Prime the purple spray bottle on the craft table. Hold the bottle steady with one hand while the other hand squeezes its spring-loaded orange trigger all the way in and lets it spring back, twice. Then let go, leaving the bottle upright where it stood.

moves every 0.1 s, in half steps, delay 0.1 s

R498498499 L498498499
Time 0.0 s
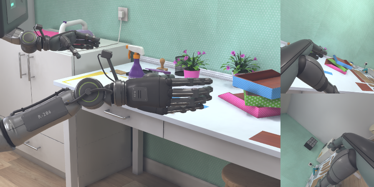C518 R528585533581503559559490420114t518487647i525624648m505625649r485625645l467623622e391617513 L445606734585534459448533421114t518513647i525376648m505376649r485375645l467377622e310565741

Rm500498500
Ri497500500m500477498r500488501l500497501
Ri495500500m500448482r500451492l502474508
Ri494500499m502437454r502431465l507437495
Rm503456450r503443437l509429461
Ri498502499m502482466r503475446l506456446
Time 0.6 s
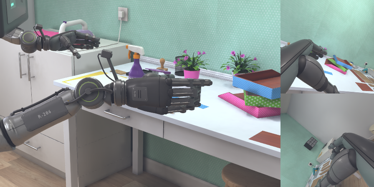C518 R528585533581503559559490420086t518487647i519621649m506561616r486561621l471572625e391617513 L445605734585534459448533421114t518513647i525376648m505376649r485375645l467377622e310565741

Rl501489459
Rm500498492l500501485
Rm500500494r500500498l500502495
Rl501501497 L503506514499498502500t500497501i500504501m500504500r500504500l500503501
Rl501500498 L509518539496496502500t500493501i500507501m500507500r500507500l500505503
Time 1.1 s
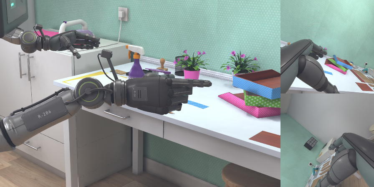C518 R528585533581503559559490420082t518487647i518621649m507552589r488548579l474547573e391617513 L445606734585534459448533421114t518512647i525377649m505376649r485376645l467378623e310565742

Rl501500498 L517532567493494503500t500490501i500509500m500510500r500510500l500507504
L522542591492492505500t500495500i500504500m500505500r500505500
Rl500500499 L523548604491492506500t500497500i500503500m500505500r500505500l500502501
L523548611491490506500t500501500i500501500m500501500r500504500l500502501
L522548612490488508500t500491501i500505500m500502500
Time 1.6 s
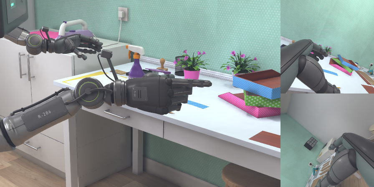C518 R528585533581503559559490420082t518487647i518621649m507552588r488548579l475547571e391617512 L449613751585535461451527417099t518503648i525386649m505386649r485386645l467385627e319564752

L522548612490488508500t500499500i500500499m500502500r500501500
L521550611490488508500i500501500m500501500
L521550611491488506500t500491501i500506501m500505500
L522550612491488506500t500500499i500501500m500501500
L522550612491488506500t500498500i500502500m500501500
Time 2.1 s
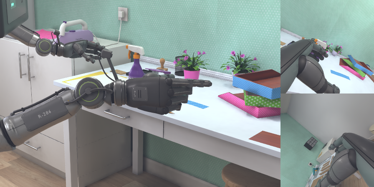C518 R528585533581503559559490420082t518487647i518621649m507552588r488548579l475546571e391617512 L454624775586536464456518412088t518496649i525392650m505390649r485388645l467387627e330566759

L523550611490488508500t500505499i500497499m500499500
L526552610490488508500i500498500m500499500
L529554609490488508500
L532554609490488508500
L534556605490488508500
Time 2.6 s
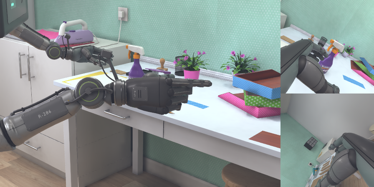C518 R528585533581503559559490420082t518487647i518621649m507552588r488548579l475546571e391617512 L461637802587538468462508408093t518500648i525389649m505389649r485388645l467387627e345573762

L538558603490488508500
L539556592492488509500
L541550579493490507500
L530536554494492506500
L517520529
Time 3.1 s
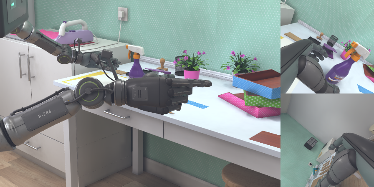C518 R528585533581503559559490420082t518487647i518621649m507552588r488548579l475546571e391617512 L470648821587540470468500405094t518500648i525389649m505389649r485388645l467387627e366582763

hold
hold
hold
hold
hold
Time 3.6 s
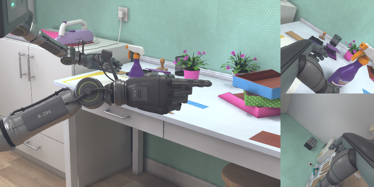C518 R528585533581503559559490420082t518487647i518621649m507552588r488548579l475546571e390617512 L471649823587540471469500405094t518500648i525389649m505389649r485388645l467387627e368583762

L499496497
L498494496
hold
L497494498
hold
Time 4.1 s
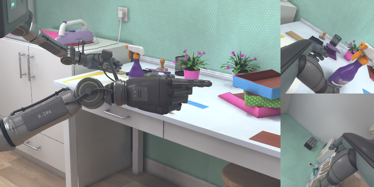C518 R528585533581503559559490420082t518487647i518621649m507552588r488548579l475546571e391617512 L470649822587540472469500405094t518500648i525389649m505389649r485388645l467387627e367582763

hold
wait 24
L525508487t500498500i500502500m500503500r500503500l500502501
L551520478t500494500i500506500m500505500r500505500l500504502
L579530467t500495500i500509500m500505500r500505500l500504502
L589534466t500495500i500505500m500505500r500505500l501504501
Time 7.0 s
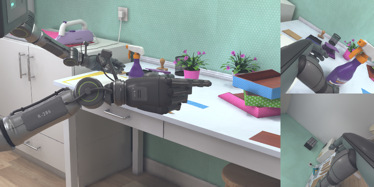C518 R528585533581503559559490420082t518487647i518621649m507552588r488548579l475546571e391617512 L478652820587540471469500405084t518495648i525395649m505393649r485392645l467390629e374586761

L586530466t500496500i500504500m500505500r500505500l501504501
L576524472t500496500m500504500r500504500l500503500
L560516476i500502500m500501500
L545510483t500490500i500506500m500502500r500501500
L526504488t499500500i501500500m500501500
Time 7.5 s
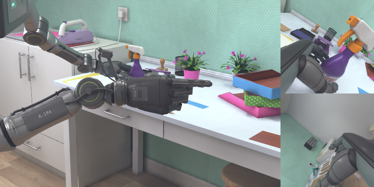C518 R528585533581503559559490420082t518487647i518621649m507552588r488548579l475546571e390617512 L494658814587540471469500405072t518489648i525400649m505398649r485397645l468400632e388592756

Lt500501500i500499500
Ll500501500
Lt500501500l499496498
hold
L498498499
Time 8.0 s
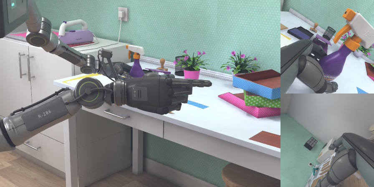C518 R528585533581503559559490420082t518487647i518621649m507552588r488548579l475546571e390617512 L495658813587540471469500405073t518490648i525399649m505399649r485398645l469401632e390592755

hold
hold
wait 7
Rt500504501i500499500 Lm500501500r500501500l499493498
Rt500507501i500495500 Lt500496500i500504500m500504500r500504500l499496498
Rt500508502i500495501r500500499 Lt500493500i500507500m500508500r500508500l499501498
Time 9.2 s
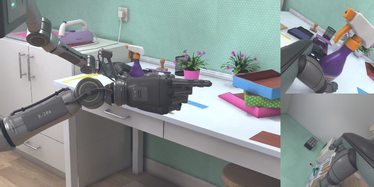C518 R528585533581503559559490420078t518490648i518618650m507552588r488548579l475546571e390617512 L495658814587540471469500405073t518490648i525399649m505399649r485398645l468398631e390592755

Rt500501500i500504499r500499500 Lt500490500i500510500m500510500r500510500l499505499
Rt500501500i500505498 Lt500489500i500511500m500511500r500511500l499506499
Rt500508501i500499500m500500499r500500499l500500499 Lt500490500i500511500m499500500r500506500l500506499
Rt500519502i500485502m500500496r500500497l501500497 Lt500490500i500511500m500497500r500497500l500508500
Rt500499499i500506498m500499500r500501500l501500500 Lt500494499i500504499m500503499r500501500l500509500
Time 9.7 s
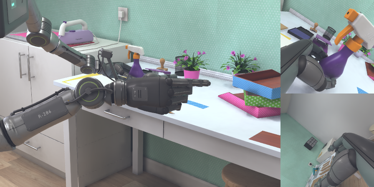C518 R528585533581503559559490420064t518499649i518609652m507552588r488548578l474546570e390617512 L495658814587540472469500405049t518478648i525413650m505409649r485410645l468407630e390592755

Rt500496499i500511498m500500501r500500501 Lt501481495i500510497m500510498r500503500
Rt500502500i500504499m500500499r500501499l500501499 Lt503468490i499518495m500513497r500504499
Rt500495499i499508497m500500501r500500501l500500501 Lt503466490i499519495r500505499
R500502512497494501500t500497500r500500501l500500501 L499480486501504498500t503465490i499521495m501512498l500502500
R501506533493484503500t500492499m500500502 L501462468500508500500
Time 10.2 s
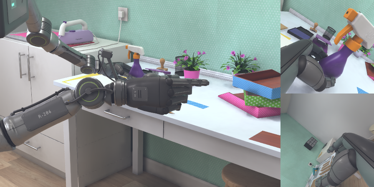C518 R528585534580504559560490420065t518498649i518611651m507551588r488548578l475547571e390617512 L495658813587541471469500405045t518475648i524413649m504411649r485411644l467415630e389592755

R501512555489474507500i500506498 L509448440500518500500l500502500
R503512568485466509500i500504498 L514446412500528500500t504465489m500511497
R505514576484460511500i500504498 L516458390501536498500
R508514582484458511500 L517468381501540498500
R508516587484456511500i500505498 L520478376501542498500
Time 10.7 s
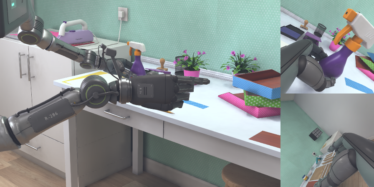C518 R529589547566514574575487435069t518495648i518612651m507552588r488548579l475547571e396617514 L498650797581541458454500411045t518475648i524414649m504412649r485411644l467417630e379591757

R508514590482456510500i500505498 L520484376500542500500
R507514591482454510500i500505498 L521488374498542499500
R508512590481454512500i500505498 L521490374498544499500
R508512590481454512500i500505498 L522490373498544499500
R510512591481456512500i500505498 L522492373500544500500
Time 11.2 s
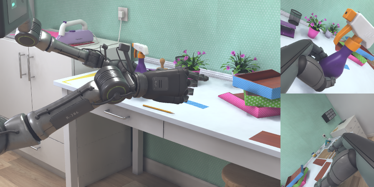C518 R530593568539528588592488463069t518495648i518611651m507552588r488548579l475547571e409617518 L502648770565540435429500430045t518475648i524413649m504412649r485411644l467417630e379593754

R509512592482456510500i500505498 L522494373500542500500
R511512593482456510500i500505498 L522496373500542500500
R511512593482456510500i500505498 L524494374500542500500
R511514593481456512500i500505498 L523496371500542500500
R508514594481458512500i500505498 L525496372500542500500
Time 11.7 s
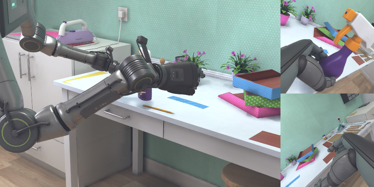C518 R531597591504543590600493499069t518495648i518611651m507552588r488548579l475547571e427614529 L507648739539541417410500457045t518475648i524413649m504412649r485411644l467417630e386599748

R508514594479458511500i500505498 L523498371500542500500
R507514596479458511500i500505498 L525496372500542500500
R508516597481456512500i500505498 L523498371500542500500
R508516597482458510500i500505498 L524498369500542500500
R507516596482458510500 L525498368500542500500
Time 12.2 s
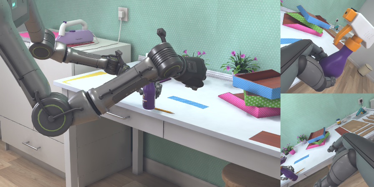C518 R532602609475553581596502528069t518495648i518611651m507552588r488548579l475547571e446607544 L510649714515540410401500483045t518475648i524413649m504412649r485412644l467417630e399605738

R505518595480458509500 L525498368500542500500
R502518595482458510500 L525498368500544500500
R500520596482458510500 L525498368500544500500
R500520596482460510500 L526498366500542500500
R496522594480460509500 L524498369500540500500
